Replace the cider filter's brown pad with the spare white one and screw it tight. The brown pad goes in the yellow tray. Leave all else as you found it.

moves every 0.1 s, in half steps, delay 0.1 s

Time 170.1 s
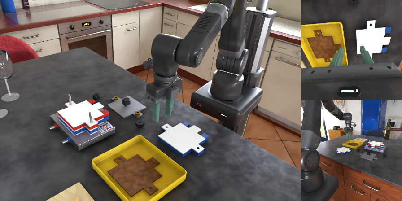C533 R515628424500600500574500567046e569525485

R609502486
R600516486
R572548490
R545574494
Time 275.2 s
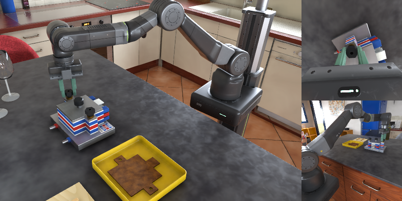C533 R427632462500600500597500526029e515561489

R504498498500616500500
R504498498500616500500
R504498498500606500500
R504498498500564500500
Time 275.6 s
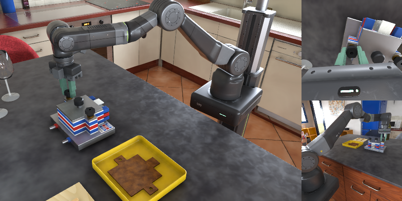C533 R427632462500600500582500443029e515561489

hold
hold
hold
hold
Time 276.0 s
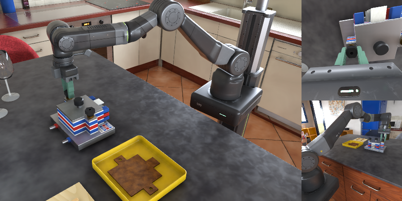C533 R427632462500600500563500422029e515561489

hold
R504498498500500500514
hold
hold
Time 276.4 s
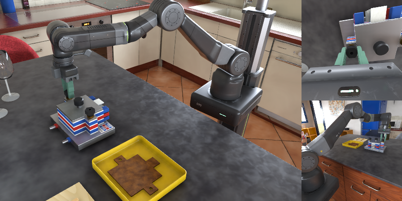C533 R427632462500600500563500422029e515561489

hold
R503498501
hold
R504498503500488500500
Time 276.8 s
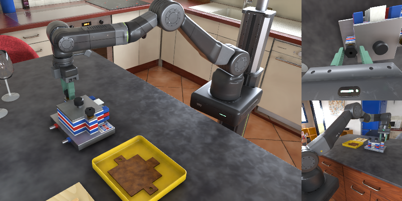C533 R427632461500600500563500422043e515561488

R503498501500446500500
R503498501498406501500
R503498501498388501500
R503496501500384500500
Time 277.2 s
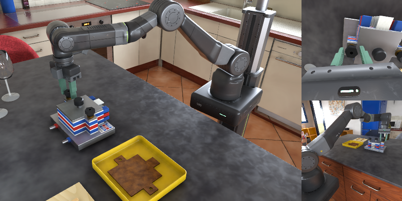C533 R427633462500600500587500450043e515561489

R503498501500382500500
R504498500500382500500
R504498500501384502500
R503498501501384502500
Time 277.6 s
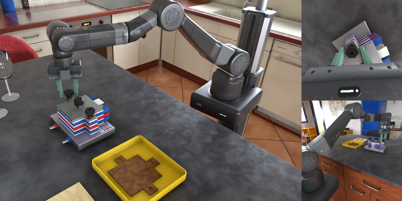C533 R427632462500600500594500535043e515561489

R503498501500384500500
R503498501500384500500
R503498501500384500500
R504496500500384500500
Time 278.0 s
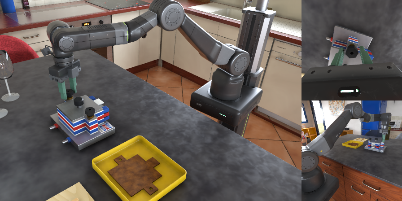C533 R427633462500600500534500594043e515561489

R504498500500384500500
R503498501500384500500
R503498501500384500500
R503498501501384502500
